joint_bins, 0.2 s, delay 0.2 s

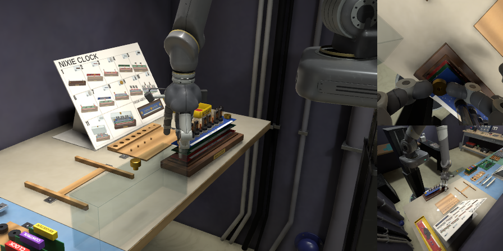R joints -23 39 -9 128 20 17 51, 452 99 87, 0 0 -100, 45 -89 0, 18, tips 0 -23 158, 30 100 174, 0 19 160, -30 100 174. Torso joints 890. Base. Camera 135 1078 541, 27 -89 -36, -95 -30 3

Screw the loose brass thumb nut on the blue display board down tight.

141 127 143 127 92 126 77 45 128 125 128 128 128 128 128 131 128 128 128 128 128 128 128 128
